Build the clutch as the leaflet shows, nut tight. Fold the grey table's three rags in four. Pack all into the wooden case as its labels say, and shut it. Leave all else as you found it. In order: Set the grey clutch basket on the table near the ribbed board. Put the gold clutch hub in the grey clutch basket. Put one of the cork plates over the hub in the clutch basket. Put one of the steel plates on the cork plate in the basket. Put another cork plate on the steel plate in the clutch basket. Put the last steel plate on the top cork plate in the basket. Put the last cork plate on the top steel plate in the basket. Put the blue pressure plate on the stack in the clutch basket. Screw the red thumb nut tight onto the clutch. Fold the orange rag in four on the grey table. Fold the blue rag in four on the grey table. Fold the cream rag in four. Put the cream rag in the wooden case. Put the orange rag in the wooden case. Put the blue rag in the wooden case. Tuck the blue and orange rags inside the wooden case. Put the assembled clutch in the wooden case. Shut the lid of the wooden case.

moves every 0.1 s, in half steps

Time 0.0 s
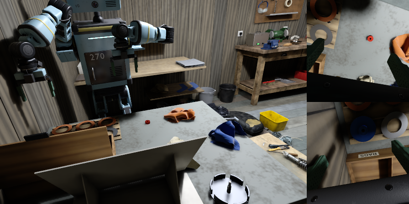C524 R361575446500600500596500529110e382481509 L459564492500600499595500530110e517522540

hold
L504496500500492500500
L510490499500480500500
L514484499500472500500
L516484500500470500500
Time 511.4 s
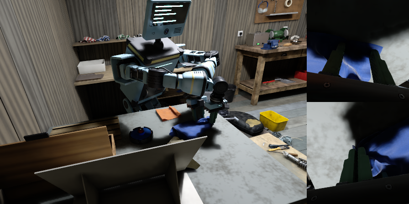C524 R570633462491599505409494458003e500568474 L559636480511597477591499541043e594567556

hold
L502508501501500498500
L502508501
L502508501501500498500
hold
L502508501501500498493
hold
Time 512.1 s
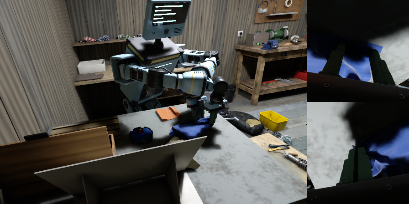C524 R570632462491599505409494458003e500568474 L559636480513597477591498541041e593566555

hold
hold
L503508499501500498492
hold
hold
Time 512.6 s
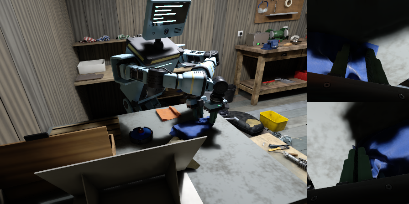C524 R570632462491599505409494458003e500568474 L559636480513597477591498541028e593566555

hold
L502510501500500500493
hold
hold
L502508501
L502508501503500499492
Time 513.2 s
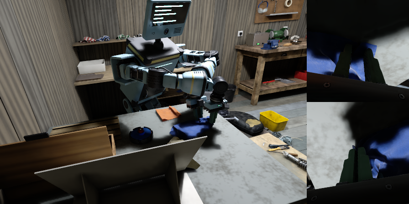C524 R570632462491599505409494458003e500568474 L559636480513596477591498541022e593566555

hold
L502510501
hold
L502508501500500500494
hold
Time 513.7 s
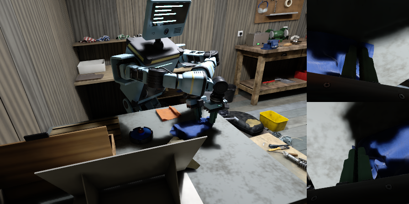C524 R570633462491599505409494458003e500568474 L559636480513596477591498541007e593566555

L504510502
hold
L502508501503500499495
hold
L502510501
L502510501500500500500
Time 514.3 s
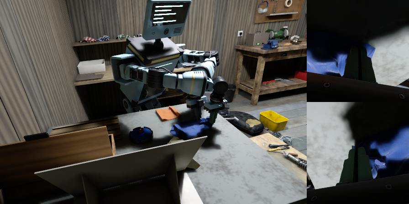C524 R570632462491599505409494458003e500568474 L559636480513597478591497541002e593566555

L502508501
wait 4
L502510501
hold
hold
R497484496501500498500 L500490500
R492464493502500496500 L497472501
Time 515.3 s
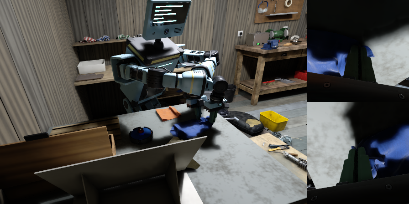C524 R570630462492600506409495458003e499568474 L559635480513597477591498541002e593566555

R489454492502500496500 L496456500499500502500
R488454493502500496500 L494454499
R490456492502500496500 L495454497499500502500
R490456492 L495456497
R490456492502500496500 L496454500501500503500
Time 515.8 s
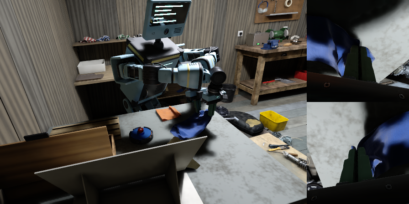C524 R567618460495600507409498458003e494562471 L557622480512597477591499541002e593560556

R491458495 L496456500
R493474496501500498500 L497472501
L498492499
hold
hold
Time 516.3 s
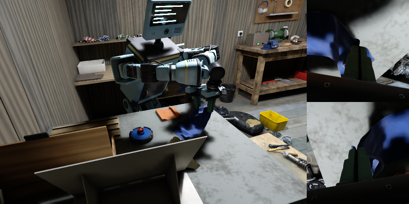C524 R566614459496600508409500458003e492559470 L557618480511597477591500541002e593557556

R500500500
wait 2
Re501512498 L500500500
Re499522497
Re502532496
Re501532498
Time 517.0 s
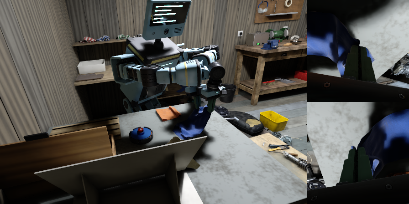C524 R566614459496600508409500458003e492563469 L557618480511597477591500541002e593557556

Re503532499
Re502528501
R498496499e504526502 L497494501
R492470498e496498498 L491470500
R485450499e489476494 L485448499
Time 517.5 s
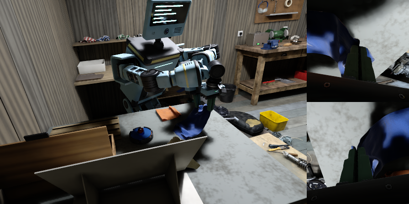C524 R565610459496600508409500458003e492569469 L556614479511597477591500541002e592556556

R480438498e486458492 L480438498
R480438498e485452494 L480436498
R480438498e484450496 L481436497
R482438499e486448501 L481436497498500499500e488482498
R480440498e487452502 L481440497e480466498
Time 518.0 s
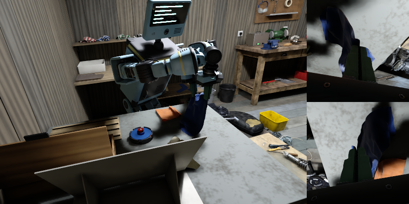C524 R560595458496600508409500458003e488557468 L551598479511597477591500541002e588549555

R486442504500502500500e490450506 L487440502e484456505
R500458525502506501500e501464510 L504454525502506501500
R515468547502508501500e516480513 L523468549504510502500
R526474557502510501500e524490515 L536474559504510502500
R526474557502510501500e523492517 L537474561504510502500
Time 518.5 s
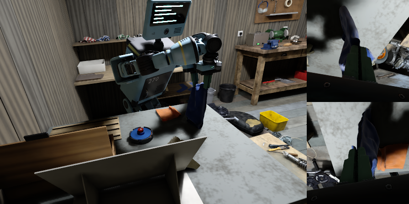C524 R562583468497600509407500465003e489548470 L555586489509597477594500535002e593541562

R521474557502510501500 L533474561504510502500
R521476557502510501500 L531474560504510502500
R521474557500510500500 L534474559506510501500
R526476557500510500500 L535476560506510501500
R533488561 L538488564505506503500
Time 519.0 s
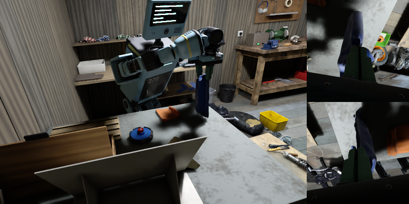C524 R568576483497599510404500473003e496544476 L564579505506598480596500527002e605539575

R541498568 L543498567505502503500
R544502570 L547502569506500501500e541504563
R544502570 L547502569506500501500e534502562
R544502570 L544502570506500501500
R546502571 L545502568508500502500
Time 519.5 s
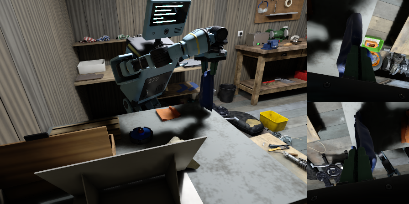C524 R579576500497599510404500473003e507543487 L575580522504599484596500527002e616540592

R546502571 L547502569508500502500
R540502561 L542500561506500501500
R523500538 L523500538
R503502511 L501502510
R481512489 L479512493
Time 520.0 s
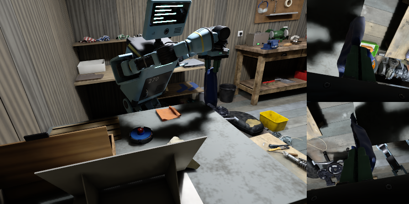C524 R586577512497599510404500473003e515543497 L582580534503599488596500527002e621543604

R464522483e464504449 L462522486e490494476
R456526485e457504445 L456526485
R453526486 L455526487
R450532484 L450534487
R446540482 L445540484
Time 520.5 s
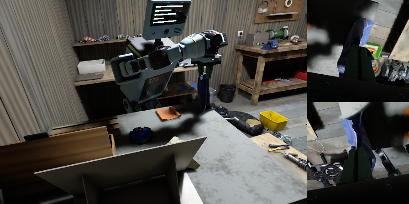C524 R574585508497599510404500473003e505545483 L569588530504599488596500527002e618543595

R444544481 L444542481
R444542481 L445544484
R446542482 L445544484
R446544482 L445542484e476504453
R444544481 L445542484
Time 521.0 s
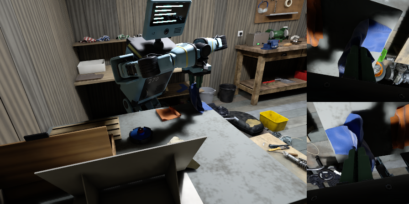C524 R559597503497599510404500473003e491552471 L555600525504599488596500527002e613546582

R445542484 L445542484
R445542484 L443544483
R444542481 L444544481
R444542481 L446542482
R444544481 L445544484
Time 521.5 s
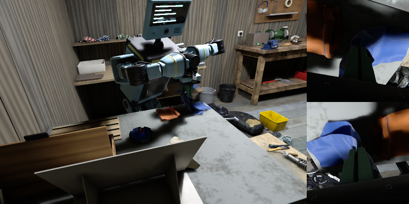C524 R544609499497599510404500473003e477558463 L540612521503599488596500527002e604550568

R446542482 L445542484
R451538485 L449538486
R471524491 L470524493
hold
L502500501
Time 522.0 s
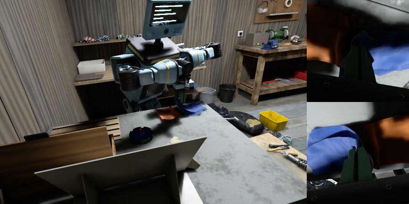C524 R536615496497599510404500473003e467563459 L531618518503599488596500527002e597554560

hold
hold
hold
hold
R502500501 L502500501 B500500499
R505500503 L505500503500498500500 B500500496
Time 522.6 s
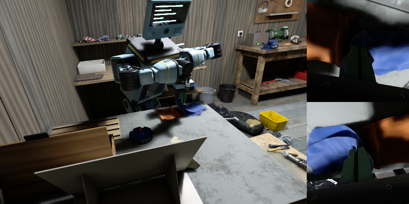C524 R536615496497599510404500473003e468563459 L531618518503599488596500527002e597554560

R511500506500498500500 L509500505 B500500493
R514500508500496500500 L512500507500496500500 B500500490
R518500510500494500500 L513500509500494500500 B500500487
R522500510500494500500 L515500510500494500500e511490513 B500500485
R523500512500494500500e526494507 L518500512500494500500 B500500483
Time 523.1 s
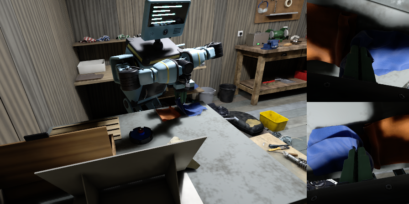C524 R536615496497599510404500473003e467563461 L531618518503599487596500527002e598553558

R526498514500492500500 L520500513502492501500 B500500481
R530496516501492498500 L522498514500492500500 B500500479
R530504516500492500500 L524502515500492500500 B500500478
R530500516500490500500 L525500513500492500500 B500500477
R530500516500490500500 L524500515501490498500 B500500477
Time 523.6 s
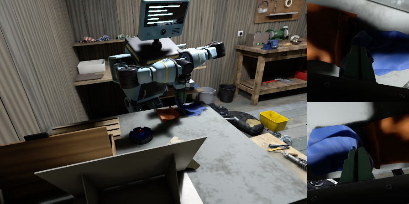C524 R536615496497599510404500473003e465562465 L532618518503599488596500527002e600552554

R530500516500492500500 L524500515501490498500 B500500477
R530500516500492500500 L524500515500492500500 B500500477
R530500516500492500500 L524500515502492501500 B500500478
R528500515498492499500 L522500514502492501500 B500500480
R526500514498492499500 L518500512500492500500 B500500482
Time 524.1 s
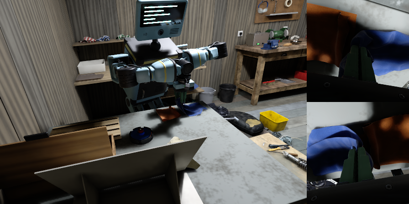C524 R536615496497599510404500473003e464562469 L531618518503599488596500527002e602552549

R523500512501494498500 L517500511500494500500 B500500483
R519500511501494498500 L516500509500496500500 B500500485
R516500509500496500500 L514500508500496500500 B500500488
R512498507500496500500 L510500508500496500500 B500500491
R507498504 B500500494
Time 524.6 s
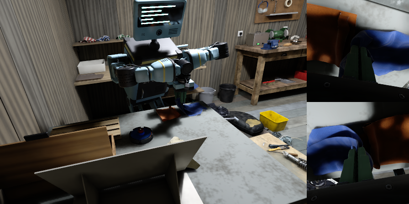C524 R536615496497599510404500473003e463562472 L531618518503599488596500526002e603552545

R504500502 L502500501
hold
hold
hold
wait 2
Le496482503
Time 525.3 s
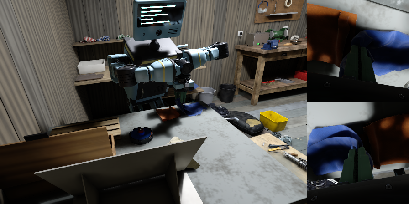C524 R536615496498599510404500474003e462562472 L531618518503599488596500526002e603552545

Le493464505
Le490460506
R504486500 L504488500
R515462501498498499500 L513466500498498499500
R521442503 L521448500
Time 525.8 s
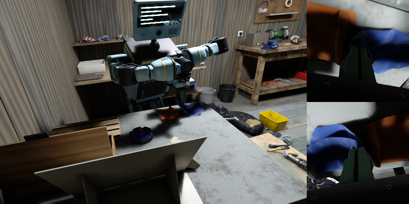C524 R536613496498599510404501474003e464561473 L532616518503599488596500526002e602544548

R523438504497498501500 L522444501496498498500
R521438503497498501500 L522446501496496498500
R521438503497498501500 L521444500
R521438503498498499500 L521444500498498499500
R523440504498498499500 L521446500496498498500
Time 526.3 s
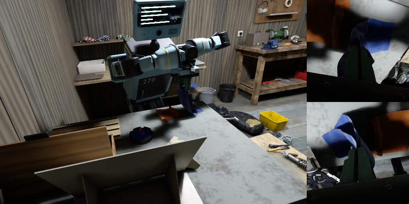C524 R542596497497600508404500471003e470552477 L538601518504599485596500529002e606538555

R519438499496496498500 L516444495496498498500
R510440490 L508444489496496498500
R504440484498496499500e502456517 L501442482496496498500e490468510
R501438482497496501500e496446520 L499444481496496498500
R501438485e497452521 L499444481494498499500
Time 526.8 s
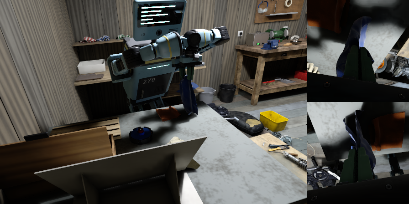C524 R546578494498600506405500468003e473540482 L540584515507598482595500532002e606530559

R503440486498498499500 L501444482494498499500
R502442483496496498500e503464520 L499444481496496498500
R501440482496496498500e503456524 L500442479496496498500
R490452476498496499500e491466516 L487456474496498500500
R474476465 L470478463494498503500
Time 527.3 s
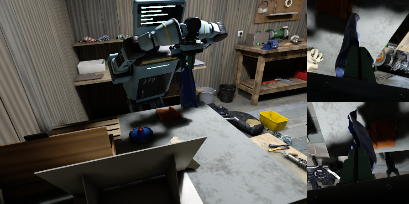C524 R546563490499600504406500465003e473530487 L540571511508597478594500535002e601525560

R458496452500498500500 L455496453493500505500
R453500449500498500500 L451502448492500507500
R453500452499498502500 L450502450492500507500
R454500454499496502500 L451500453492500507500e463498471
R455500453 L452500454492500507500e462498473
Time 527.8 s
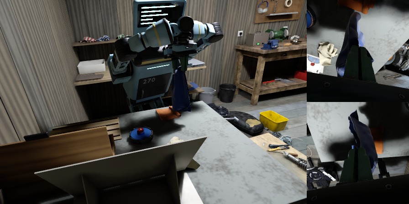C524 R534562477498600503407500463003e462531482 L527569497503596471593508535002e591525551

R453500452500498500500 L452500451492502507500e462502473
R453500452500498500500 L452502451492502507500
R453500452500498500500e457496490 L451502453492500507500
R455500453500498500500e459488496 L451500453492500507500
R455498453500498500500e461494497 L452500454492500507500
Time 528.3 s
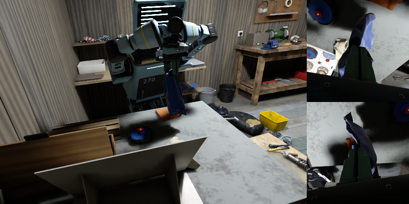C524 R521562464499600503408500461003e451531479 L514569484497593465593516533002e580526543

R455500453500496500500 L452500454491500509500
R455500453 L452500451492500507500
R453498452 L452500451492502507500
R453498452500498500500 L451500453492502507500
R455500453500496500500 L451498453492500507500
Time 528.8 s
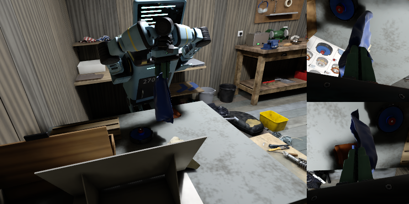C524 R508562451499600504409500459003e442533477 L501569471491590458592524531002e569529537

R455500453 L451500453493500508500
R464500462497498501500 L461502463494500506500
R483500481 L483500481
L497498496497500501500
hold
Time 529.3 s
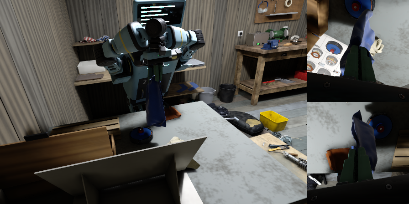C524 R501562444498600503410500457003e438534476 L493569463488588455591528531002e561532534

hold
hold
hold
R500500500
hold
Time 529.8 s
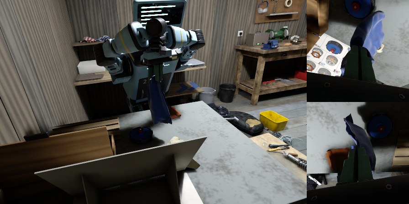C524 R501562444498600503410500457003e438534476 L493569463488588455591528531002e561531534

hold
hold
hold
hold
hold
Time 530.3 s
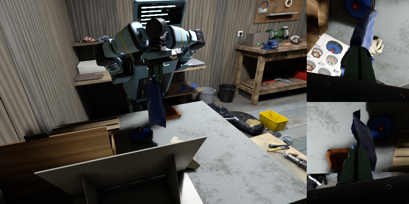C524 R501562444498600503410500457003e438534476 L493569463488588455591528531002e561531534

hold
hold
hold
hold
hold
